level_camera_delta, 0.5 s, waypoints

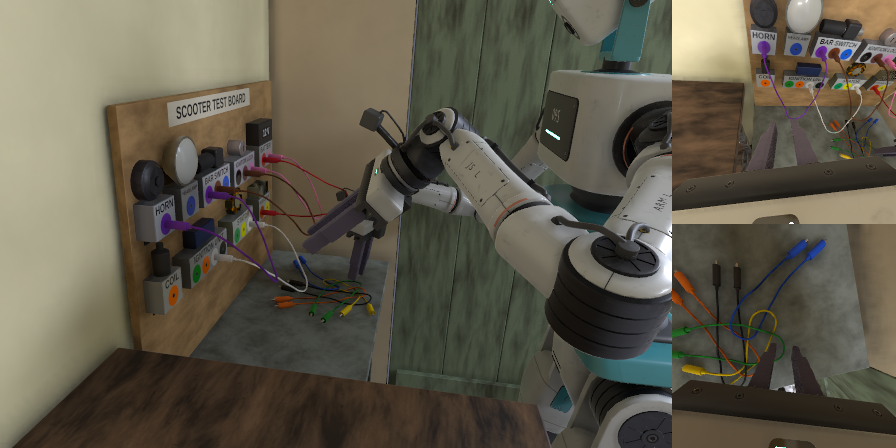R 73 550 1208, -15 98 10, 51 -1 86, 29. L -23 276 729, -67 68 29, 16 -25 95, 26. Base. Camera 1320, 1 33 95, 100 -3 0

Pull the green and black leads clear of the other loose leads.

R500517500495500491500 L500500500 B500500500
